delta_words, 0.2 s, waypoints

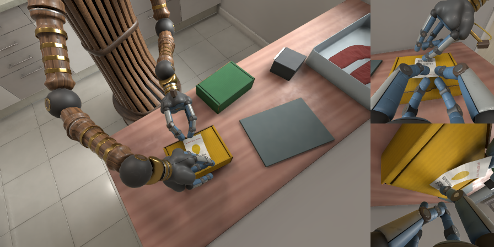R 8 696 175, 60 77 20, 68 -63 37, 0, tips 0 26 161, 34 5 188, -1 35 190, -32 3 190. L -51 684 304, 28 31 -91, -62 -67 -42, 23, tips 0 21 178, 21 0 178, 0 -21 179, -21 0 179. Base. Camera 1575, -7 89 46, 100 8 0

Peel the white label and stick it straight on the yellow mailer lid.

R left 1 down 10 near 1 tipnear 1 tipleft 1t500500500i507474501m500497499r500500500 L down 2 near 1 open 1t500500500i500500500m500500500r500500500 B500500500
